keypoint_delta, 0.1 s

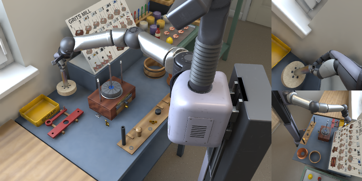R -366 831 1041, 0 100 1, -68 -1 73, 4, tips 13 28 104, 13 51 105, 5 38 53, -8 35 47. Base. Camera 1795, 0 69 73, 100 1 0

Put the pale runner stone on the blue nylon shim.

R501424499497501504503501497t505534481i507468481m500500500r500500500 B500500500
